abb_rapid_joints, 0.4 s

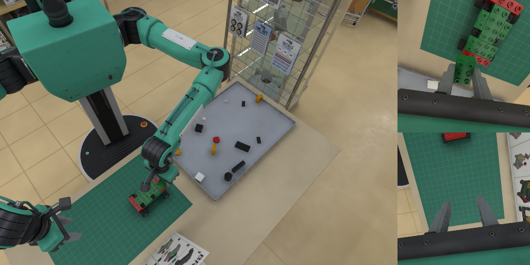R joints 110 47 -109 87 -63 79 117, 645 -263 213, -3 26 -96, 99 16 1, 46. L joints 93 21 -98 88 93 -84 -1, 620 43 110, 0 0 -100, -93 -37 0, 31. Torso joints 565. Base. Camera 977 -63 963, -45 32 -84, 56 83 1
T_ROB_R: MoveAbsJ [109.8,46.7,-109.2,87.3,-63.1,78.5,117.2], vmax, fine, tool0;
T_ROB_R: g_MoveTo 45.7;
T_ROB_L: MoveAbsJ [92.9,20.7,-97.6,87.6,92.8,-83.5,-1.4], vmax, fine, tool0;
T_ROB_L: g_MoveTo 30.5;
Set_torso [564.8];
Set_base [0.0,0.0,0.0];

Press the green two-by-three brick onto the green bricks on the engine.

T_ROB_R: MoveAbsJ [109.8,46.6,-109.1,87.3,-63.1,78.5,117.2], vmax, fine, tool0;
T_ROB_L: MoveAbsJ [90.8,12.3,-96.6,83.4,91.3,-83.3,-8.4], vmax, fine, tool0;
T_ROB_L: g_MoveTo 0.3;
